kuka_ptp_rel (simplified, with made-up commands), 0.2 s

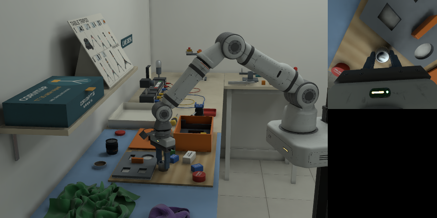R joints -5 51 86 0 43 -21, 674 54 36, 0 0 -100, 44 -90 0, 41. Torso joints 512. Base. Camera 923 1564 743, -16 -94 -29, -98 17 -2

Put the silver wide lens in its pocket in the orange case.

PTP_REL {A1 0.00, A2 0.07, A3 -0.08, A4 0.01, A5 0.04, A6 -0.01}
GRIP(30.5)
